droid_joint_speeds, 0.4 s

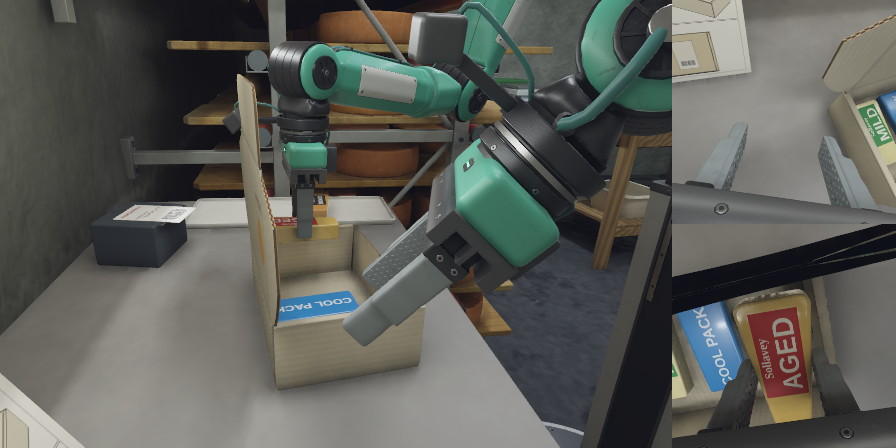R joints 18 7 -30 86 14 -97 32, 544 -111 107, 3 0 -100, -5 -100 0, 45. L joints 17 49 -47 109 29 -45 24, 557 230 180, 58 -31 -75, -48 -88 -1, 60. Torso joints 931. Base. Camera 656 484 337, -25 -90 -36, -97 26 1

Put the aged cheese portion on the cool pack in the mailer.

[0.01, -0.09, -0.07, -0.50, -0.04, 0.43, -0.12, 0.61, 0.00, 0.00, 0.00, 0.00, 0.00, 0.00, 0.00, 0.45, 0.000, 0.000, 0.000, 0.000]
